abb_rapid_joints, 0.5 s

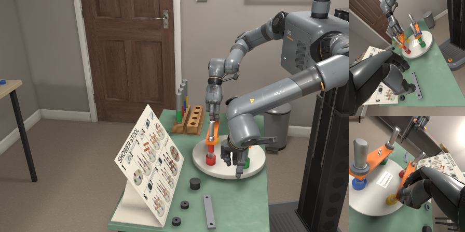R joints 20 61 -48 132 55 -53 -3, 423 -86 168, 0 0 -100, 40 92 0, 30, tips 17 26 123, 26 71 124, 6 72 124, -13 41 57. L joints 82 91 -103 90 147 -64 -98, 485 399 232, 1 0 -100, 0 100 0, 49, tips 17 -14 123, 27 -79 125, 6 -79 125, -13 -40 67. Torso joints 719. Base. Camera 801 1314 916, -12 -88 -46, -99 15 -3
T_ROB_R: MoveAbsJ [20.3,61.1,-48.4,131.9,54.8,-52.6,-2.6], vmax, fine, tool0;
T_ROB_R: g_MoveTo 29.5;
T_ROB_R: Set_thumb [16.7,25.8,122.8];
T_ROB_R: Set_index [25.7,71.2,124.3];
T_ROB_R: Set_middle [5.6,72.5,124.0];
T_ROB_R: Set_ring [-13.4,41.3,57.3];
T_ROB_L: MoveAbsJ [82.4,91.0,-103.4,90.3,146.6,-64.4,-98.0], vmax, fine, tool0;
T_ROB_L: g_MoveTo 48.8;
T_ROB_L: Set_thumb [17.1,-14.0,123.4];
T_ROB_L: Set_index [26.5,-79.3,124.6];
T_ROB_L: Set_middle [5.6,-79.3,124.6];
T_ROB_L: Set_ring [-13.1,-40.4,66.9];
Set_torso [718.6];
Set_base [0.0,0.0,0.0];

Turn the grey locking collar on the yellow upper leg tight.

T_ROB_R: MoveAbsJ [6.2,39.3,-50.8,132.1,-1.0,-80.2,55.2], vmax, fine, tool0;
T_ROB_R: g_MoveTo 14.8;
T_ROB_R: Set_thumb [20.0,54.6,112.9];
T_ROB_R: Set_index [24.7,55.1,120.2];
T_ROB_R: Set_middle [5.6,56.1,119.0];
T_ROB_R: Set_ring [-13.4,42.6,56.1];
T_ROB_L: MoveAbsJ [82.4,90.8,-103.4,90.1,146.6,-64.4,-97.9], vmax, fine, tool0;
T_ROB_L: g_MoveTo 49.1;
T_ROB_L: Set_thumb [17.0,-14.1,123.4];
T_ROB_L: Set_index [26.8,-79.6,124.5];
T_ROB_L: Set_middle [5.6,-79.4,124.5];
T_ROB_L: Set_ring [-13.2,-40.4,67.0];
